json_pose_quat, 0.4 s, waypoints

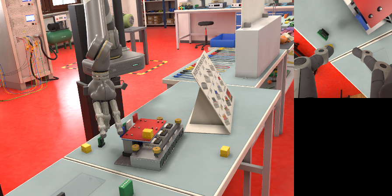R 506 -295 127, -2 -9 -100, 97 -22 0, 43, tips 0 -34 176, 30 123 158, 0 32 178, -30 123 158. Base. Camera 1519 -767 606, -78 53 -34, 58 81 -8
{"arm": {"position": [0.506, -0.295, 0.127], "rotation": [0.026, 0.781, 0.623, -0.036], "gripper": 0.043, "thumb": [0.000, -0.034, 0.176], "index": [0.030, 0.123, 0.158], "middle": [0.000, 0.032, 0.178], "ring": [-0.030, 0.123, 0.158]}, "base": [0.000, 0.000, 0.000]}

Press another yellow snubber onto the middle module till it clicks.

{"arm": {"position": [0.435, -0.348, 0.067], "rotation": [-0.001, 0.648, 0.762, -0.004], "gripper": 0.044, "thumb": [0.000, -0.034, 0.175], "index": [0.030, 0.125, 0.157], "middle": [0.000, 0.033, 0.178], "ring": [-0.030, 0.125, 0.157]}}
